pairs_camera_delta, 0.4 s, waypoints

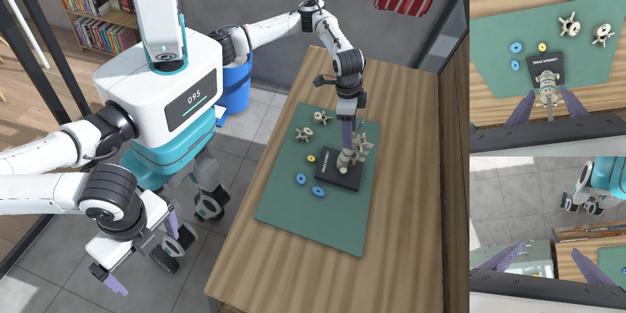R -172 205 608, -2 61 79, 60 -63 50, 128. L 359 -64 954, 27 68 69, 37 -73 57, 67. Base. Camera 889, 2 -61 -79

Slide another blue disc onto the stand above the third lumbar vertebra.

R: position x=-1 y=+0 z=+0 | L: position x=-84 y=+42 z=+16 rotation rx=+0.2 ry=-5.9 rz=-7.0 | base forward=+0 left=+0 turn_left=+0.0
